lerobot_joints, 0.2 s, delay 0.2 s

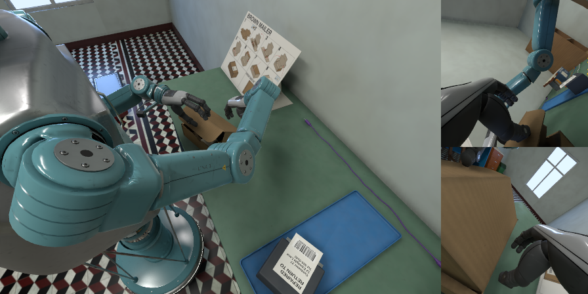R joints 53 2 -40 56 63 -77 -63, 521 1 871, -1 0 -100, -2 100 0, 55, tips 15 12 124, 21 82 125, 4 82 125. L joints -5 13 -18 125 73 -46 -57, 357 -3 985, 33 -69 -65, -29 58 -76, 55, tips 15 -11 124, 21 -81 125, 4 -82 125. Torso joints 355. Base. Camera 121 -430 1467, 36 49 -79, 78 -62 -2
{"right_j1.pos": 53.2, "right_j2.pos": 2.3, "right_j3.pos": -40.0, "right_j4.pos": 55.8, "right_j5.pos": 62.6, "right_j6.pos": -76.8, "right_j7.pos": -62.8, "right_grip.pos": 57, "right_thumb_x.pos": 15.1, "right_thumb_y.pos": 12.2, "right_thumb_z.pos": 124.4, "right_index_x.pos": 21.5, "right_index_y.pos": 81.8, "right_index_z.pos": 125.0, "right_middle_x.pos": 3.7, "right_middle_y.pos": 81.9, "right_middle_z.pos": 124.7, "left_j1.pos": -5.0, "left_j2.pos": 13.2, "left_j3.pos": -17.8, "left_j4.pos": 125.1, "left_j5.pos": 73.1, "left_j6.pos": -46.4, "left_j7.pos": -56.5, "left_grip.pos": 57, "left_thumb_x.pos": 15.2, "left_thumb_y.pos": -11.5, "left_thumb_z.pos": 124.0, "left_index_x.pos": 21.2, "left_index_y.pos": -81.4, "left_index_z.pos": 125.2, "left_middle_x.pos": 4.1, "left_middle_y.pos": -81.8, "left_middle_z.pos": 125.0, "t1.pos": 355.3, "forward.pos": 0.0, "left.pos": 0.0, "turn_left.pos": 0.0}

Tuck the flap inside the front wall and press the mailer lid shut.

{"right_j1.pos": 52.1, "right_j2.pos": 2.6, "right_j3.pos": -40.2, "right_j4.pos": 56.3, "right_j5.pos": 62.4, "right_j6.pos": -76.1, "right_j7.pos": -63.2, "right_grip.pos": 57, "right_thumb_x.pos": 15.6, "right_thumb_y.pos": 12.0, "right_thumb_z.pos": 124.4, "right_index_x.pos": 21.4, "right_index_y.pos": 82.0, "right_index_z.pos": 125.0, "right_middle_x.pos": 3.7, "right_middle_y.pos": 82.1, "right_middle_z.pos": 124.8, "left_j1.pos": -5.0, "left_j2.pos": 13.2, "left_j3.pos": -17.8, "left_j4.pos": 125.1, "left_j5.pos": 73.2, "left_j6.pos": -46.4, "left_j7.pos": -56.6, "left_grip.pos": 59, "left_thumb_x.pos": 15.1, "left_thumb_y.pos": -10.4, "left_thumb_z.pos": 124.9, "left_index_x.pos": 21.4, "left_index_y.pos": -80.7, "left_index_z.pos": 125.0, "left_middle_x.pos": 4.1, "left_middle_y.pos": -81.5, "left_middle_z.pos": 125.1, "t1.pos": 355.3, "forward.pos": -0.1, "left.pos": 0.0, "turn_left.pos": 0.0}
